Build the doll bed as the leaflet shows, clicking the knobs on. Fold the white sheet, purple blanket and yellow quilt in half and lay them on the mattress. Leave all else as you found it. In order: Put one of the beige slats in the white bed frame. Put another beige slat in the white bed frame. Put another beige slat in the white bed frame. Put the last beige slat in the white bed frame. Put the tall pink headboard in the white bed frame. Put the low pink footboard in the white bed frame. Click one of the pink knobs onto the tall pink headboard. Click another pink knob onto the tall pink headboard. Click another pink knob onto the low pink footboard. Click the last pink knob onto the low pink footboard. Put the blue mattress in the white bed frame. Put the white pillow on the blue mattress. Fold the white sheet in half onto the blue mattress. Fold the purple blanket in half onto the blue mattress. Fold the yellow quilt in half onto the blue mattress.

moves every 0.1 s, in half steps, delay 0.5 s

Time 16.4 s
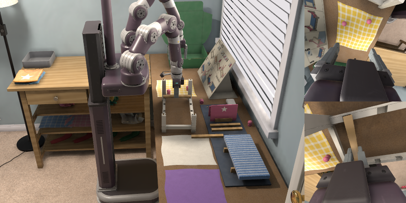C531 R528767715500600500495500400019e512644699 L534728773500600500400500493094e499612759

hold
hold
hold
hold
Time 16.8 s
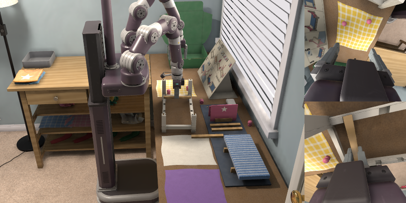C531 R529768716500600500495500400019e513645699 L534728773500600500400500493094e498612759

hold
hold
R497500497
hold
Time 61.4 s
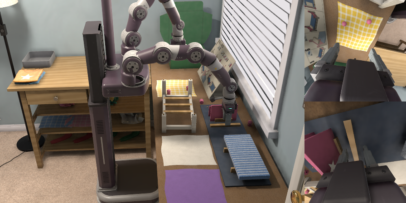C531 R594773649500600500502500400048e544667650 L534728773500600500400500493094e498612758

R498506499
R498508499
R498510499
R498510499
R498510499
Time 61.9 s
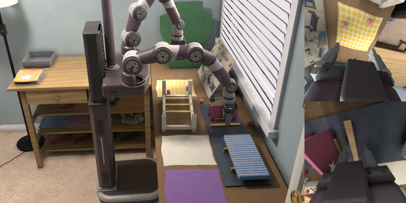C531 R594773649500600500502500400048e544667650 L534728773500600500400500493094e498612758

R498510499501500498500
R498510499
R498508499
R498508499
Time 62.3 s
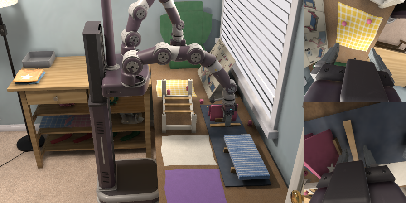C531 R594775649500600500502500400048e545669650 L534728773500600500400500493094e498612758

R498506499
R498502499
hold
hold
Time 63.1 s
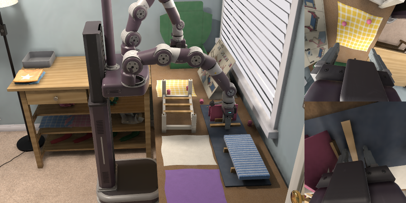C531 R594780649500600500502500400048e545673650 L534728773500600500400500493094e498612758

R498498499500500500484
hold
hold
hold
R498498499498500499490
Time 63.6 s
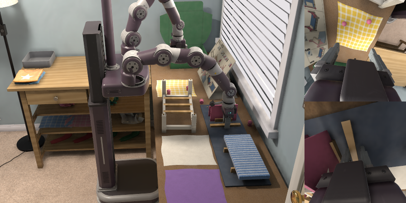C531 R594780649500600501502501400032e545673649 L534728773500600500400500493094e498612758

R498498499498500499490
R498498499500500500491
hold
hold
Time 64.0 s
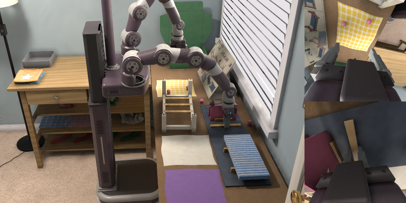C531 R594780649500600501502501400019e545673649 L534728773500600500400500493094e498612758

hold
hold
R498484499
R498466499
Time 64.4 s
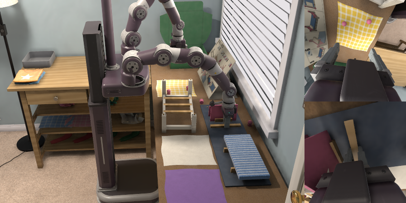C531 R594780649500600500502500400019e545673649 L534728773500600500400500493094e498612758

R498442501
R496426501
R496416501
R494414500
R484414500
R471420500
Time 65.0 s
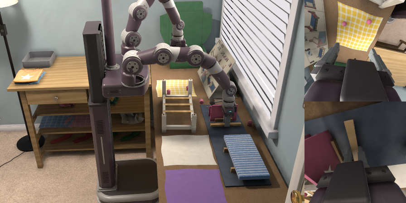C531 R594776649500600500502500400019e545670649 L534728773500600500400500493094e498612758

R453434504499502502500
R440448507499504502500
R426466507
R417482507501502502500
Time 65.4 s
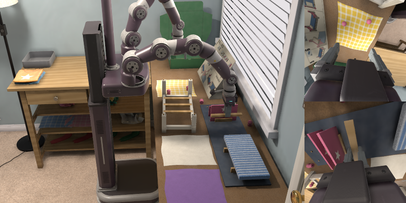C531 R594759649501600500502500400019e542655649 L534728773500600500400500493094e498612758

R412494509
R410498511499502502500
R411498509500504500500
R411498509
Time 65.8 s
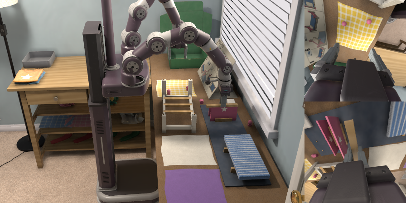C531 R584745650501600500500500400019e534639650 L534728773500600500400500493094e498612758

R411498509501502502500
R411500509
R411504509499502502500
R417510509
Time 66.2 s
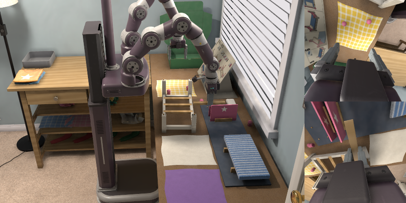C531 R566743652501600500499500400019e526629651 L534728773500600500400500493094e498612758

R426526505
R437544504
R454560500e525548507 Le502500501
R471570498e510564503 Le504500501
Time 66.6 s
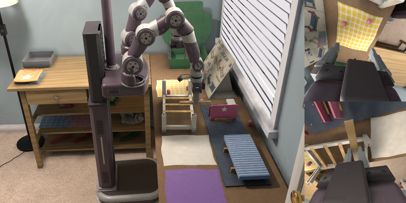C531 R547743654501600500497500400019e518623653 L534728773500600500400500493094e498612758

R484570498500502500500e496570501 Le504500501
R490562499e494564500 Le504500501
R496542499e496544499 Le504500501
R498524499e496526499 Le504500501
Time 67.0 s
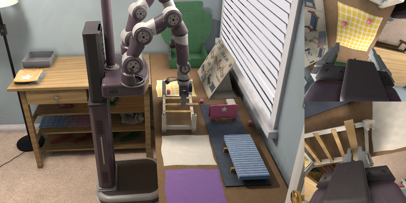C531 R531749656500600500496500400019e517624655 L534728773500600500400500493094e498612758

R498510499
hold
hold
hold
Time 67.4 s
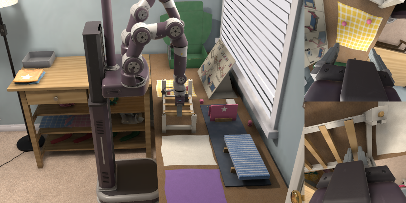C531 R527765656500600500496500400019e518639655 L534728773500600500400500493094e498612759

R500498500
R502500501
R500502500
R498504499e492508500 Le500498500
R498506499e490506499
R498504499e492508500 Le500502500
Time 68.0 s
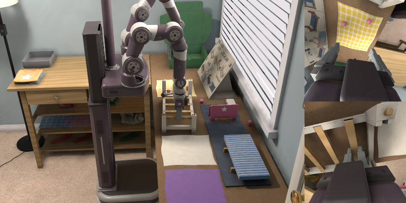C531 R527768656500600500496500400019e518642655 L534728773500600500400500493094e499612759

R498504499e496506499
R500506500e494508498 Le502500501
R498506499e494508498
R498504499e494506498 Le502500501
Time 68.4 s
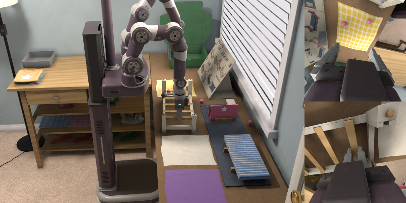C531 R527769656500600500496500400019e517643655 L534728773500600500400500493094e499612759

R498504499e494506498
R498506499e494508498 Le500502500
R498506499e492508498 Le502500501
R498498499e502500501 Le500498500
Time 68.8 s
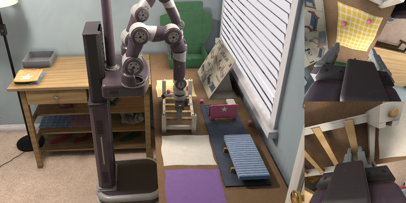C531 R527771656500600500496500400019e516645655 L534728773500600500400500493094e498612759

hold
hold
hold
hold
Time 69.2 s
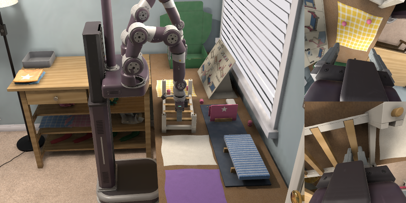C531 R527772656500600500496500400019e514646655 L534728773500600500400500493094e498612759

hold
R498500499500500500521
hold
hold
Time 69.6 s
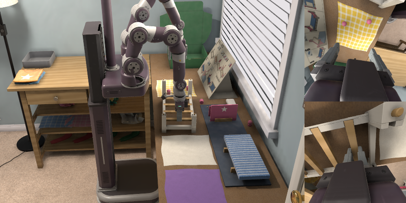C531 R528772656500600500496500400019e515646655 L534728773500600500400500493094e498612759

hold
hold
hold
R500484500
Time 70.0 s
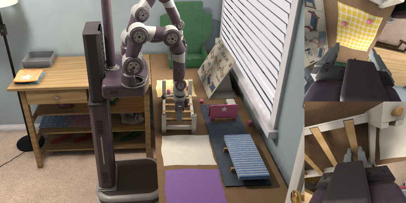C531 R527772656500600500496500400033e515646655 L534728773500600500400500493094e498612759

R500466500
R500448500
R504434499
R516430502500498500500
R529432506
R545440508501498502500
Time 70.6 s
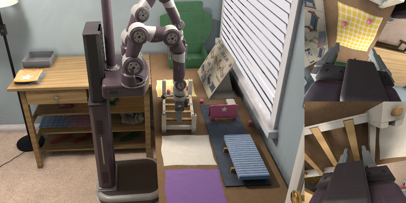C531 R528771656500600500496500400040e514645655 L534728773500600500400500493094e498612759

R559448510501496502500
R567456512500496500500
R572464511
R575476512500498500500
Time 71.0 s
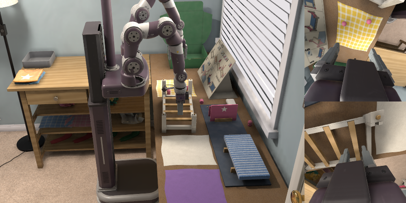C531 R529757656501600500496500400040e508634654 L534728773500600500400500493094e498612759

R578488511500496500500
R580494511
R580496509501498498500
R580496509501498498500
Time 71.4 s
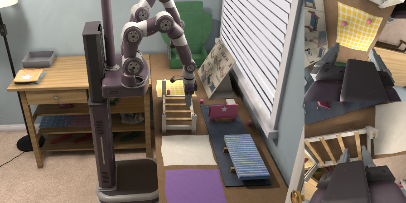C531 R542746658500600500498500400040e507629654 L534728773500600500400500493094e498612759

R580496509501498498505
R580500511501498498500
R580506509501498498503
R570512509
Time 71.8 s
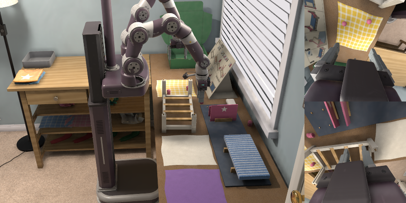C531 R559742661499600500501500400040e515632655 L534728773500600500400500493094e498612759

R559514506
R543512503
R524508502
R510502501
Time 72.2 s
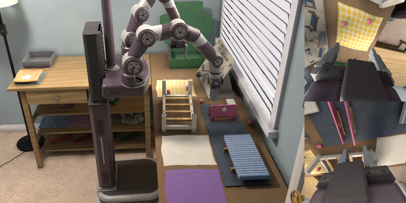C531 R577742663499600500502500400045e525640657 L534728773500600500400500493094e498612759

R500500500501500498505
R498498499
R498498499501500498497
hold
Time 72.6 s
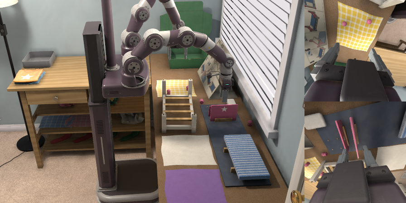C531 R591745664499600500503500400048e533650658 L534728773500600500400500493094e498612759

hold
hold
R499504498
R501512498500500500492
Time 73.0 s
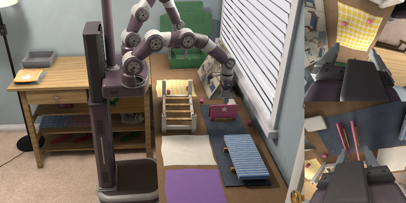C531 R592746665500600500503500400053e534651658 L534728773500600500400500493094e498612759

R501520498
R501528498500500500494
R501532498
R503532497498502499495
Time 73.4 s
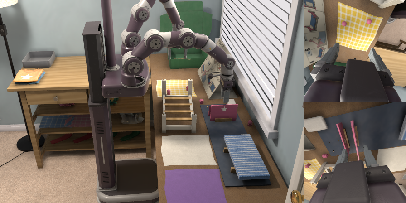C531 R592746665500600501503501400050e534651658 L534728773500600500400500493094e498612759

R503530497
R501526498
R498518499
R498508499
